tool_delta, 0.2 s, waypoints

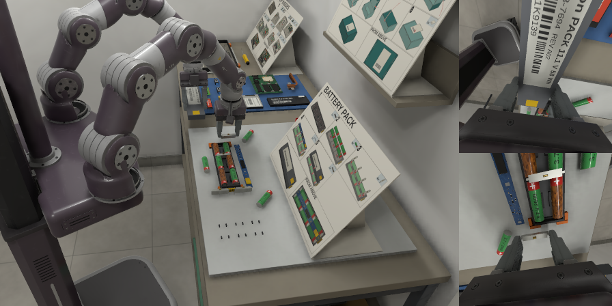R 22 724 1058, -3 99 16, -99 0 -17, 51. L -98 694 1170, 6 94 -34, 99 0 17, 59. Base. Camera 781, 2 61 79, 100 -4 0

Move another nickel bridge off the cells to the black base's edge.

R500501507500502500496 L500500500500500500490 B500500500
